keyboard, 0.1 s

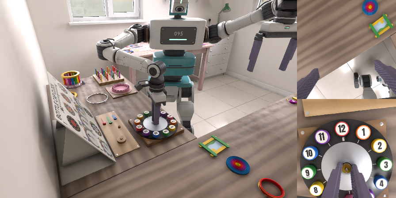R 37 493 668, 0 100 0, -27 0 96, 21. L 476 221 655, 0 100 0, -100 0 -10, 128. Base. Camera 537, 0 49 87, 100 -1 0

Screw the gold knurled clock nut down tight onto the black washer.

R> x9
